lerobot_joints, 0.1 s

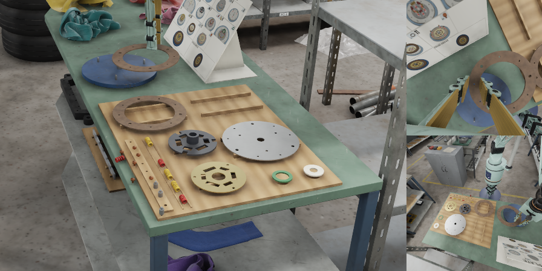R joints -60 46 88 0 45 56, 470 758 114, 1 2 -100, 8 -100 -2, 33. Torso joints 164. Base. Camera 1235 -1117 919, -26 83 -50, 95 32 4
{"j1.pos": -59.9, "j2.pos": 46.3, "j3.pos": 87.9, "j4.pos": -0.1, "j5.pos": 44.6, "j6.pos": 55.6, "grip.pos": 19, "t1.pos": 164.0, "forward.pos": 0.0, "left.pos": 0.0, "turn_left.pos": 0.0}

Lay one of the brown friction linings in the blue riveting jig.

{"j1.pos": -63.3, "j2.pos": 45.8, "j3.pos": 88.7, "j4.pos": 0.1, "j5.pos": 44.7, "j6.pos": 65.5, "grip.pos": 13, "t1.pos": 164.0, "forward.pos": 0.0, "left.pos": 0.0, "turn_left.pos": 0.0}
